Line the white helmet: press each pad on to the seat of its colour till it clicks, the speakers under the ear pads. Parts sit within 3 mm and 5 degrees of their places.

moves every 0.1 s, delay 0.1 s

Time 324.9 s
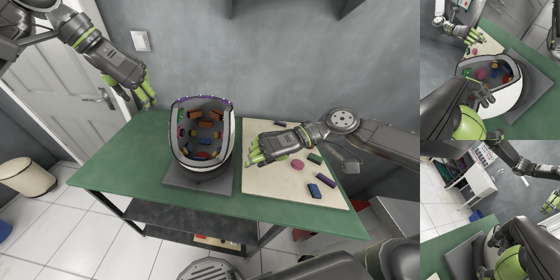C543 R537584314460590519411466472022t515521624i515573626m506543574r490540566l478540559e629551262 L449542339488591541405477523043t515482624i524424625m506424625r490460566l479461559e395532279

R556522497508513495500e501498443
R555522496508513492500e497497448
R555522495508514489500e494498450 L499499499
R554521493507514487500e491496456
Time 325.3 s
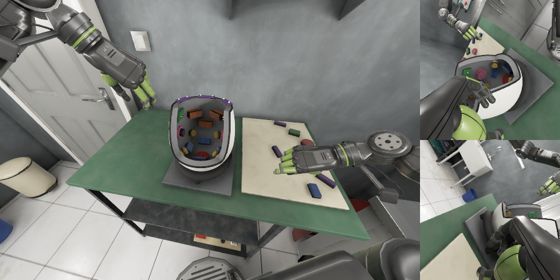C543 R562593314470588537405473486022t515521624i515573626m506543574r490540566l478540559e630550236 L449542339488591541405477523043t515482624i524424625m506424625r490460566l479461559e395532280

R550519492507513487500
R546517492507513487500
R537514492506511489500
R528513492505509492500
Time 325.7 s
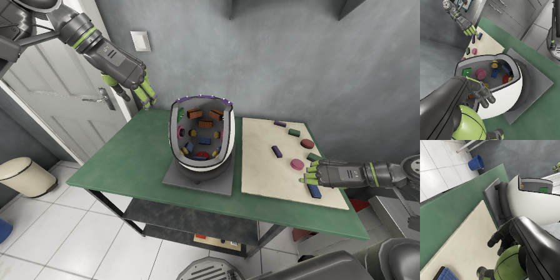C543 R586603312495586550400492504022t515521624i515573626m506543574r490540566l478540559e625549218 L449542339488591541405477523043t515482624i524424625m506424625r490460566l479461559e395532280

R516513495503506495500
R505512498
R500507499
hold
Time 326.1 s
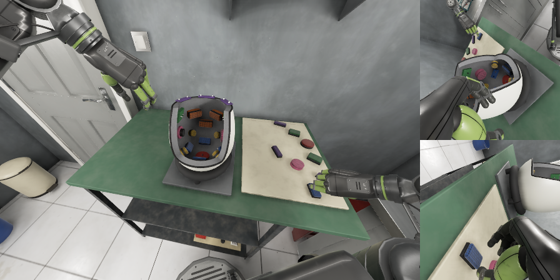C543 R595609311507584554401499513022t515521624i515573626m506543574r490540566l478540559e623549212 L449542339488591541405477523043t515482624i524424625m506424625r490460566l479461559e395532280

hold
hold
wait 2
R498499500
hold
